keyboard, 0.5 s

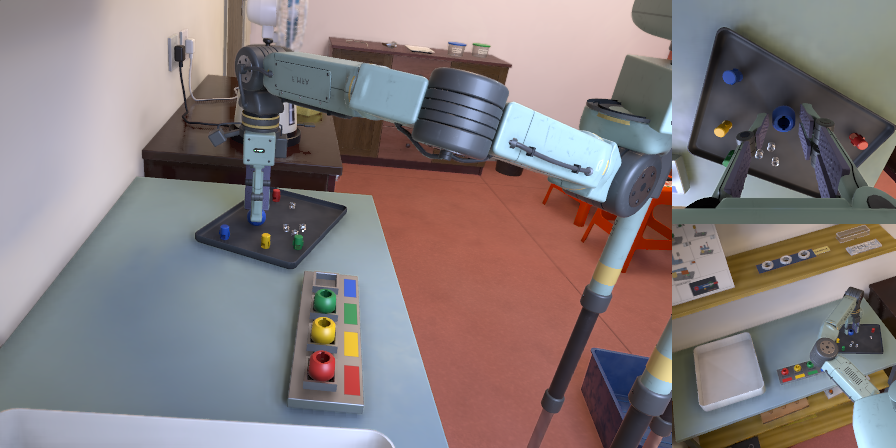R -101 398 859, 0 100 0, -12 0 99, 40. Camera 440, 5 44 90, 99 -11 0

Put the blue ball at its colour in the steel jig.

> f4 x40
